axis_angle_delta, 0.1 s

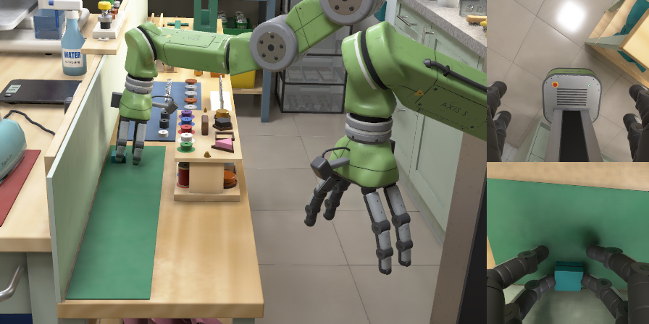R 374 -680 22, 16 -8 -98, 45 90 0, 39, tips 18 -27 147, 18 27 147, -18 22 147, -18 -21 147. L 387 38 162, 0 0 -100, 0 -100 0, 126, tips 18 74 147, 18 -74 147, -18 -74 147, -18 74 147. Base. Camera 1023 626 636, -55 -74 -40, -81 58 4

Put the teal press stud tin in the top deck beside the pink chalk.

right position: 0.0 0.1 1.0; rotation: 0.03 0.03 -1.00 2.0; thumb: 0.0 0.0 0.0; index: 0.0 0.0 0.0; middle: 0.0 -1.4 -0.5; ring: 0.0 1.4 -0.5
left position: 0.0 0.0 0.0
base: 0.0 0.0 0.0
